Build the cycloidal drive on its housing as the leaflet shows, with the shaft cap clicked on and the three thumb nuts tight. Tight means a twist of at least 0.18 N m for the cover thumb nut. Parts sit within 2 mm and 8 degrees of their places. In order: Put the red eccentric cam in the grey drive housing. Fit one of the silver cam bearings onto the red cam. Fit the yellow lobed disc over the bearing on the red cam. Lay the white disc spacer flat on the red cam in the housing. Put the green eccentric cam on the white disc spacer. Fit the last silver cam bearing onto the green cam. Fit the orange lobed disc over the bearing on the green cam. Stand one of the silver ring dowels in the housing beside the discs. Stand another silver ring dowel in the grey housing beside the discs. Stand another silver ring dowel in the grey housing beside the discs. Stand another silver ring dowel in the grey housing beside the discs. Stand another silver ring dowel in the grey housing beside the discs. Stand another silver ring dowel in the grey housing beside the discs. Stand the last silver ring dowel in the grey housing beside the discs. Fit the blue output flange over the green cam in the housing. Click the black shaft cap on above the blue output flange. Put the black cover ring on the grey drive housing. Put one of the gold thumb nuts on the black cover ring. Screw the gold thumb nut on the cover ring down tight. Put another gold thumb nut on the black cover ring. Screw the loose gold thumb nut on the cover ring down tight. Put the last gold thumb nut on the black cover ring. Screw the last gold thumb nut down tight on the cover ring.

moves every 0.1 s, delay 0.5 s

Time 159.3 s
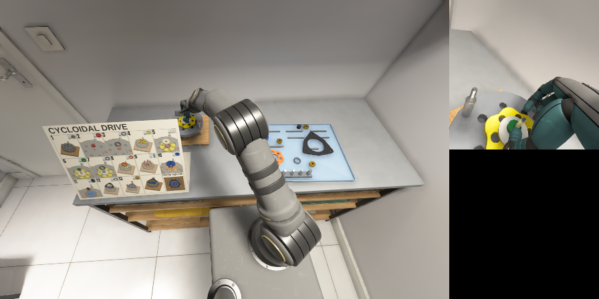C557 R456643390472596496463493592018t514517590i514558592m505537557e508564305 E494557

R569515478499500499500
R568517475
R567518474499500499500
R566519473498500499500
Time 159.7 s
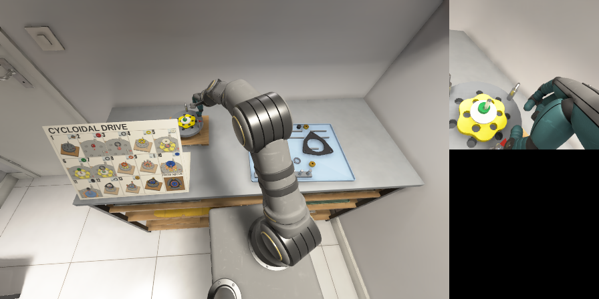C557 R473637390472596496463493593016t515520590i514559592m505537562e518558302 E494557

R566519473
R566519473498500498500
R567518473
R566518473
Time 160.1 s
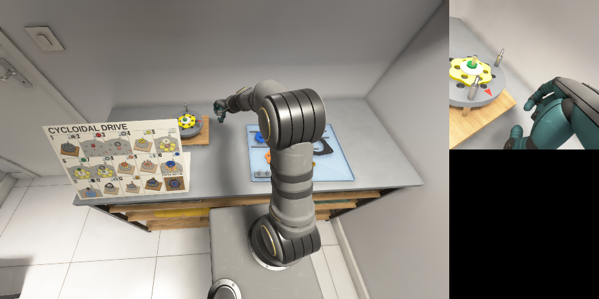C557 R495641384473596495463494593016t515520590i514559592m505537562e528553299 E494557

R567518473499501499500
R566519473
R567519473499501498500
R566519473
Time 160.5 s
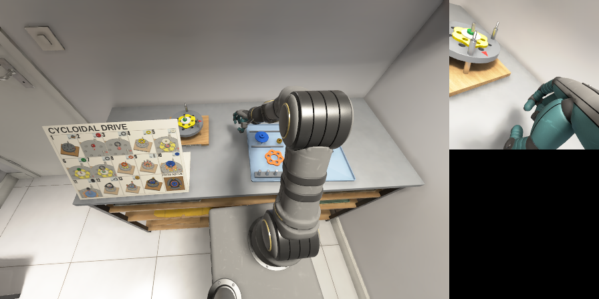C557 R516647375473596494463495593016t515520590i514559592m505537562e535551297 E494557

R566518473498500498500
R565518474e523514514
R562517475e523515514
R558516477499500499500
